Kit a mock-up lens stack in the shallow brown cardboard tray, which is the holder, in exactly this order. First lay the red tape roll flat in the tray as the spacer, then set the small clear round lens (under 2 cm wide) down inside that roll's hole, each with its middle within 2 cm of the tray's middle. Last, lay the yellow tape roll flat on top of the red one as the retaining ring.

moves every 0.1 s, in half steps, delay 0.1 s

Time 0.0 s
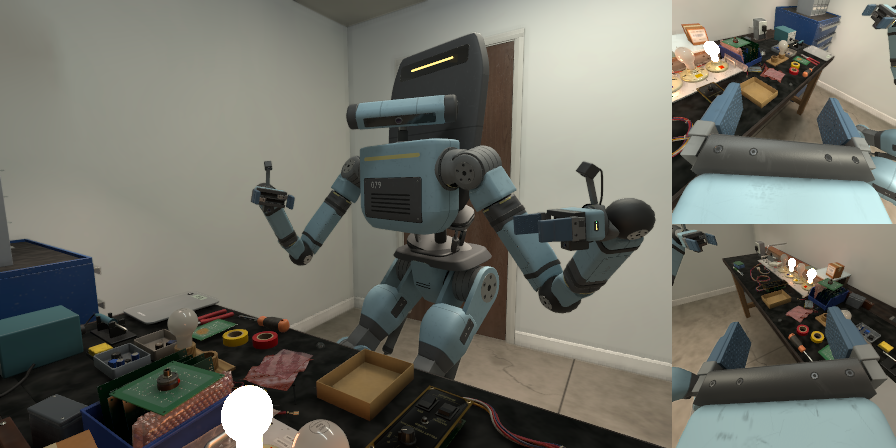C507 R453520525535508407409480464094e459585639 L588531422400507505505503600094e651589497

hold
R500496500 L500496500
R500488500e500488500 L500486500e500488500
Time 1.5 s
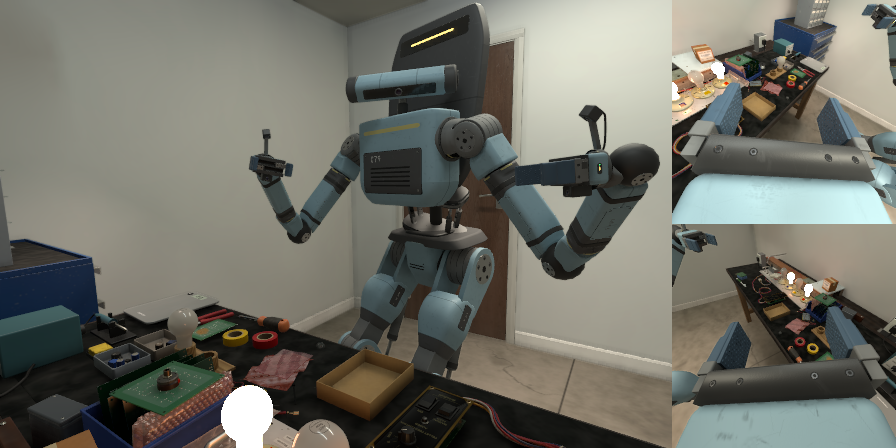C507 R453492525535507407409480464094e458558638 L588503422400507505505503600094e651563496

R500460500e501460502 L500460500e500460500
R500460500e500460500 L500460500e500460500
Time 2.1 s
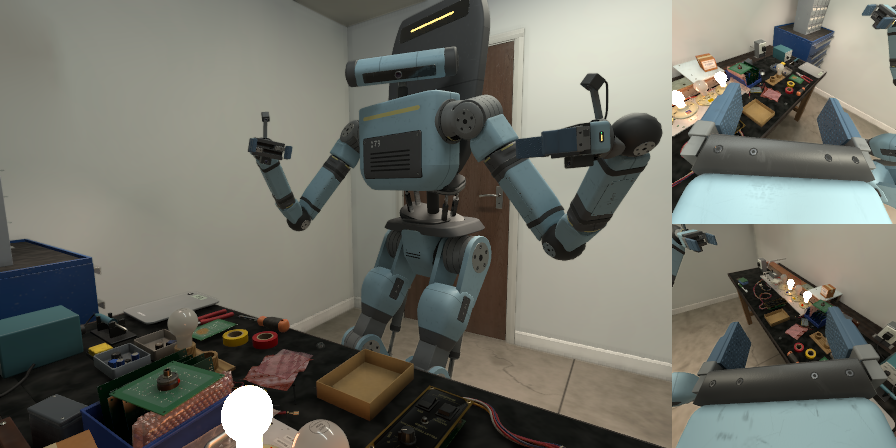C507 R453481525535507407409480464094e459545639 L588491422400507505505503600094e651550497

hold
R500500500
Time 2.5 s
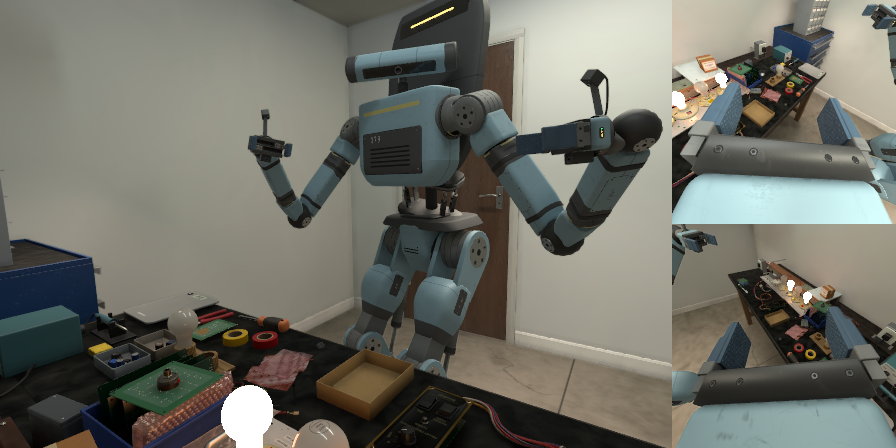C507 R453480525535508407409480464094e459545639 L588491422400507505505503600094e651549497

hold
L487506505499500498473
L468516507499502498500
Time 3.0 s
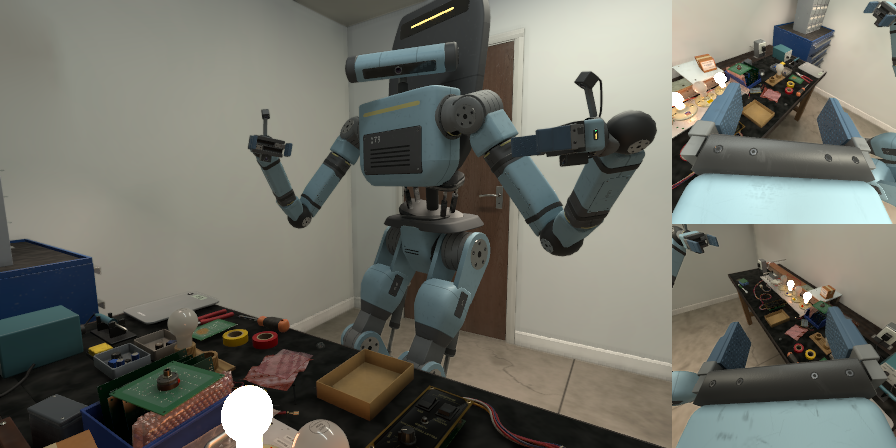C507 R454480525535508407409480464094e459545639 L583493423401509506506503600081e649550498

L418542520498504492500
L410546521497504490500
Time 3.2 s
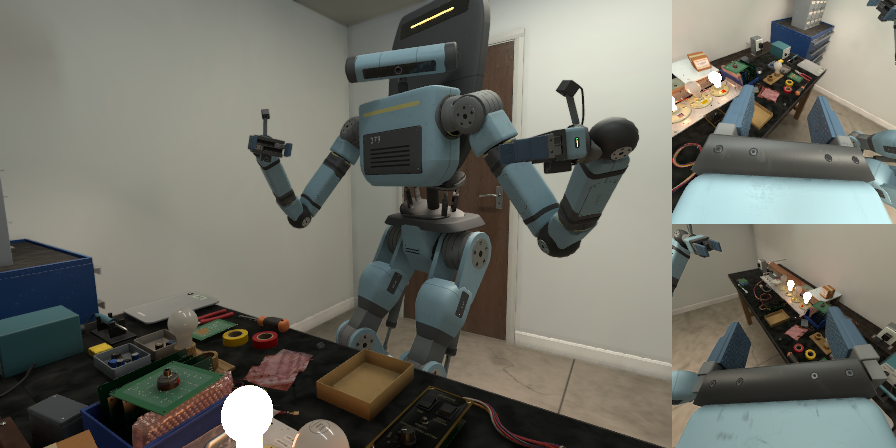C507 R453480525535508407409480464094e459545639 L575498425401511508508503600067e648551498

L405548522498506487500
L404550522498508487500e472510490
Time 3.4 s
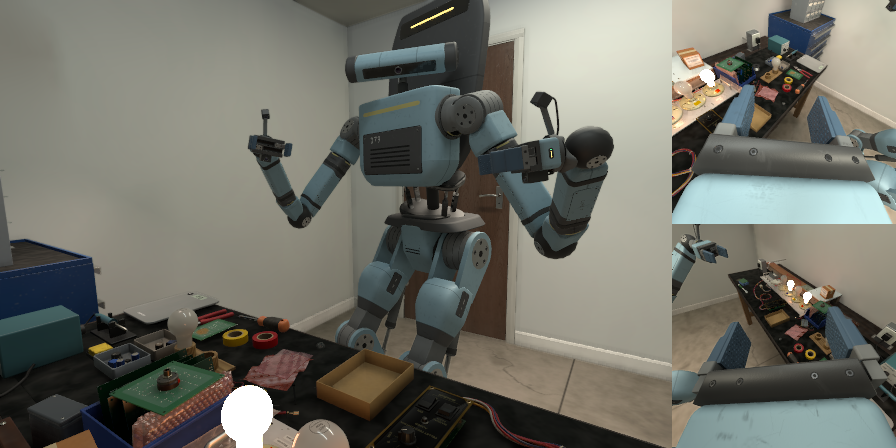C507 R454480525535508407409480464094e459545639 L565503428402515509510504599067e646552498

L405550522496506488500
L405550522496506488500
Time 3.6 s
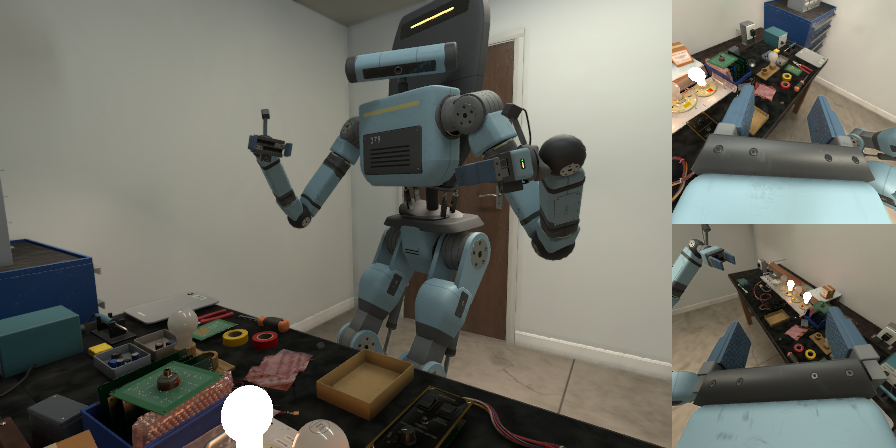C507 R454480525535508407409480464094e459545639 L554508430403520512513504599067e642553497

L406550523498508487500
L406550523497508486500
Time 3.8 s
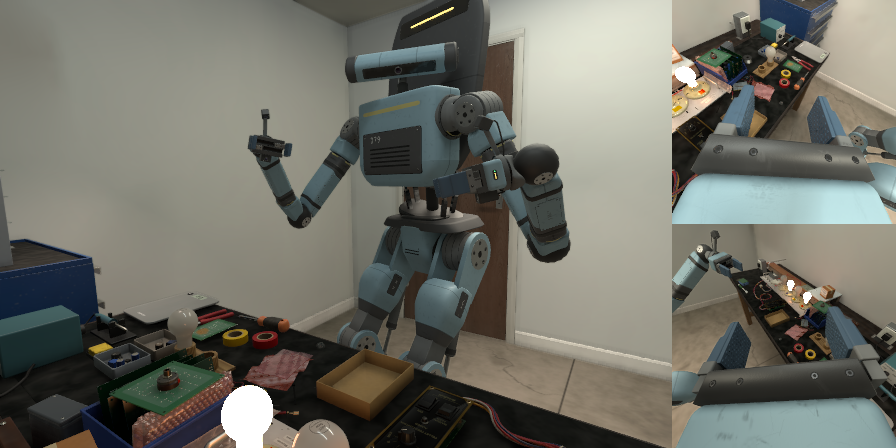C507 R453480525535508407409480464094e459545639 L543514433404524514516505599067e639554494

L404552522497508486500
L405550522497508486500
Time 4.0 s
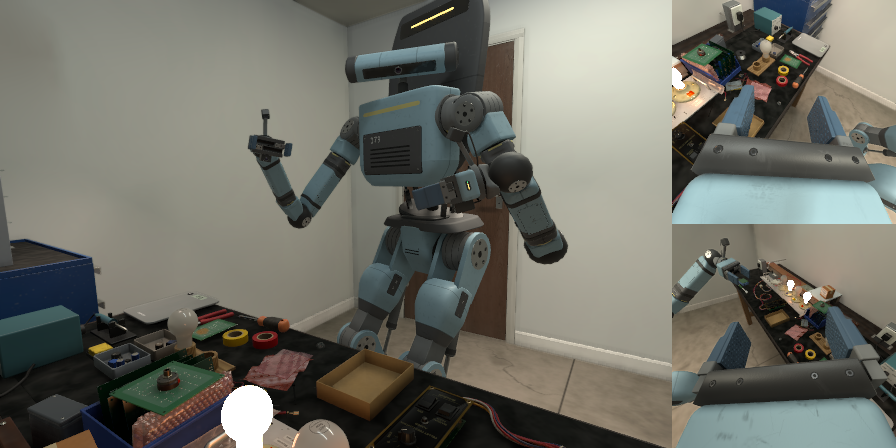C507 R454480525535508407409480464094e459545639 L533520435406529517519505598067e635554491

L405550522497508486500
L405550522497506486500e441506476
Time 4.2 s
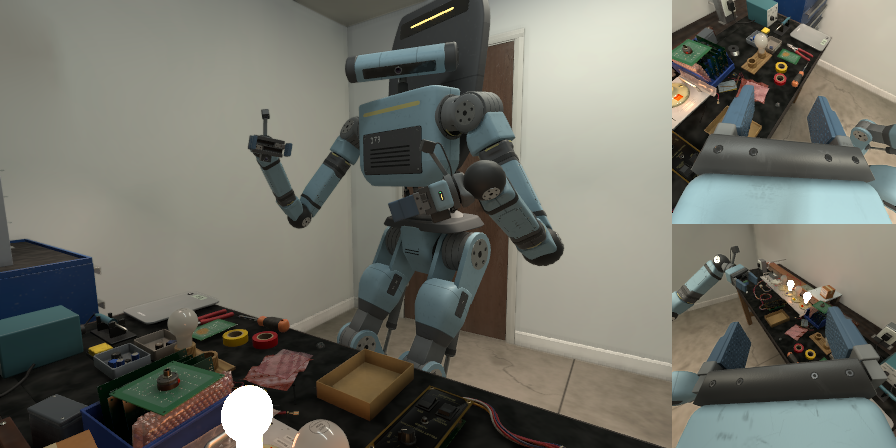C507 R453480525535508407409480464094e459545639 L522525438408534520523505597067e630554488

L405550522497506486500
L405550522497508486500
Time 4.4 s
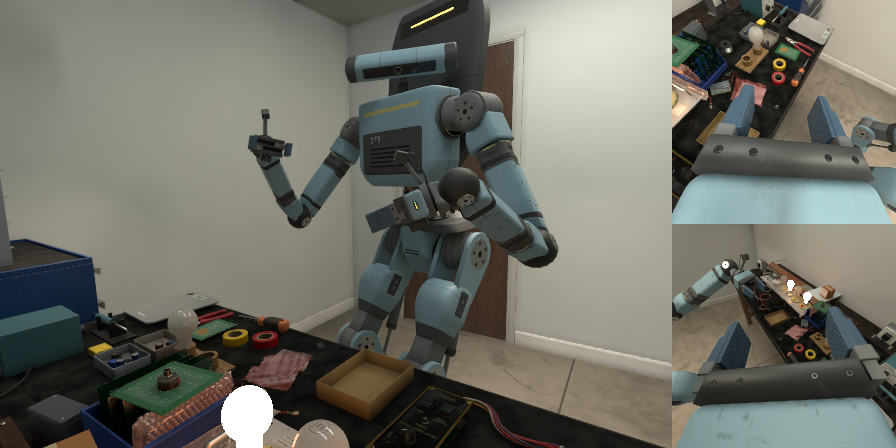C507 R454480525535508407409480464094e459545639 L509532441411541522526504596067e623555486

L405550522497508486500
L405550522497508486500
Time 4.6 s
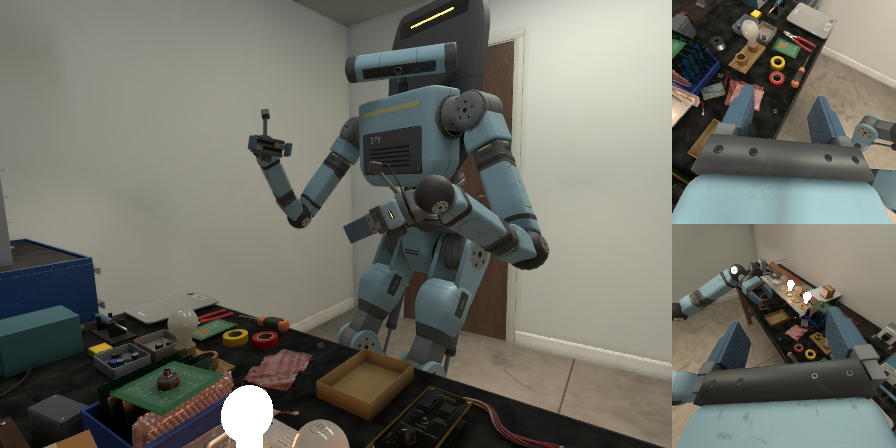C507 R453480525535508407409480464094e459545639 L501536443414544524529504596067e615555484

L405550522497508486500
L407552521498506487500
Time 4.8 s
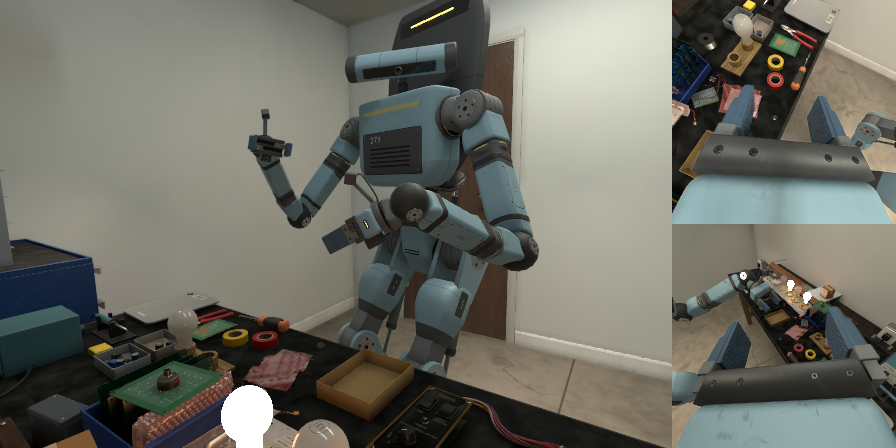C507 R454480525535508407409480464094e459545639 L488543446418550527533503594067e607555482

L409558520498506487500
L413564520496506488500
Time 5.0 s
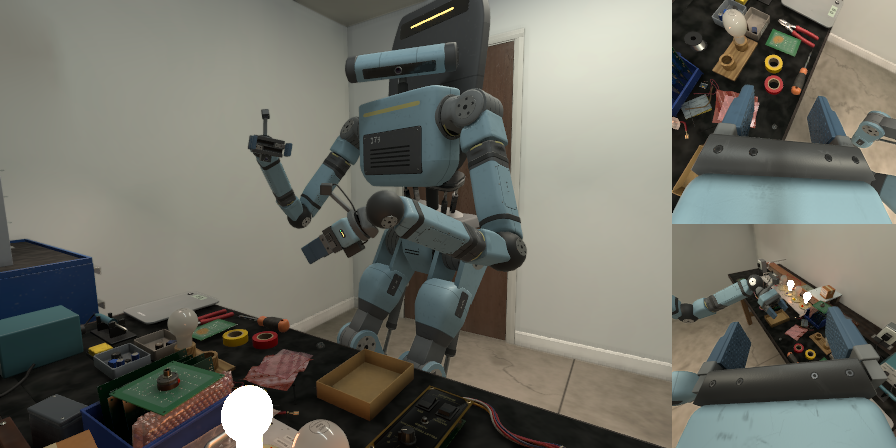C507 R453480525535508407409480464094e459545639 L478550449421554529536502593067e599554481

L421572520496506488500
L427578520498506487500
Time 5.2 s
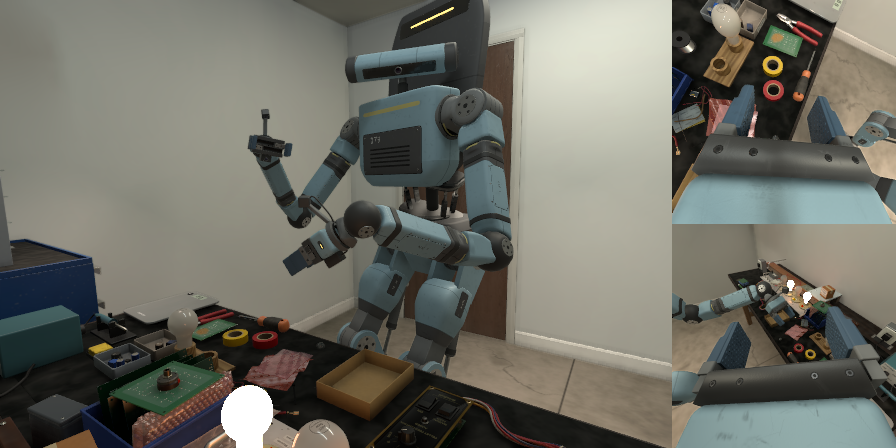C507 R453480525535508407409480464094e459545639 L469557451424558530538502592067e591554481

L435586518499506489500
L443590516497504490500
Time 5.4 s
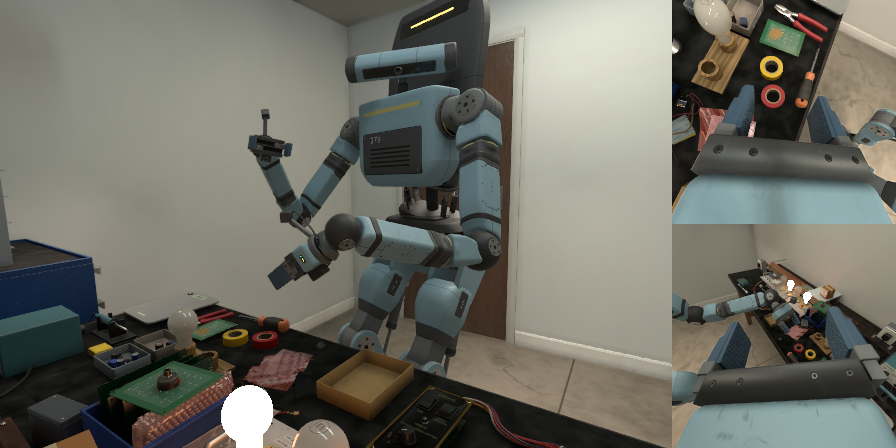C507 R453480525535508407409480464094e459545639 L464564452427560531540501592067e584553482

L456586516498504492500
L468576512
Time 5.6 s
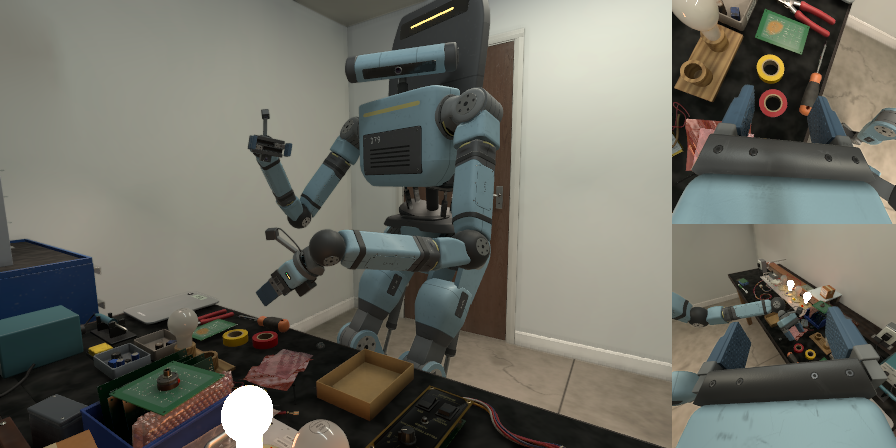C507 R453480525535508407409480464094e459545639 L458574454429563532542500591067e579552484

L480558506499500498500
L488540504
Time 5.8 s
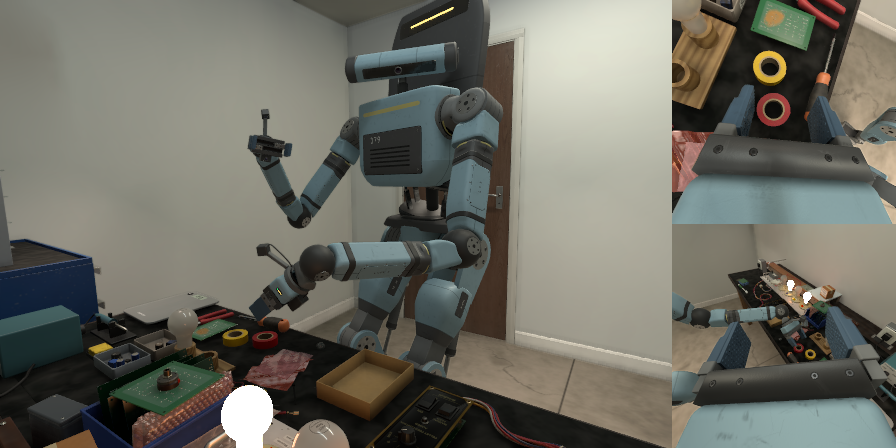C507 R453480525535508407409480464094e459545639 L455582456430564533543500591067e576552485

L495520503
hold
